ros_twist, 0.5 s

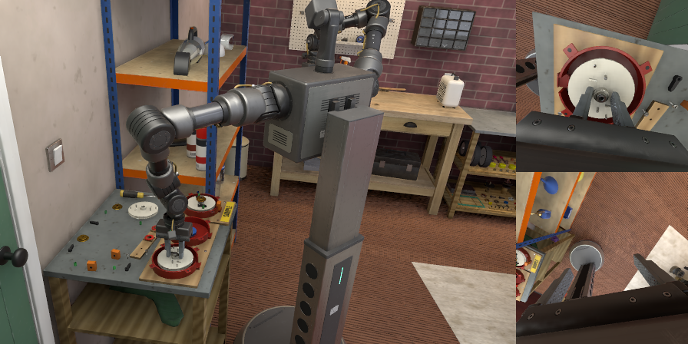R 411 -343 452, 0 0 -100, 0 -100 0, 110. L 126 536 55, 0 0 -100, 73 68 -1, 32. Base. Camera -910 1109 949, 67 -60 -44, -63 -77 7

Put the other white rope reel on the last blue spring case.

right_twist: {linear: {x: 0.000, y: 0.000, z: 0.000}, angular: {x: 0.00, y: 0.00, z: 0.00}}
right_gripper: {position: 0.110}
left_twist: {linear: {x: 0.012, y: -0.003, z: 0.032}, angular: {x: 0.00, y: 0.00, z: 0.03}}
left_gripper: {position: 0.034}
cmd_vel: {linear: {x: 0.000, y: 0.000}, angular: {z: 0.000}}
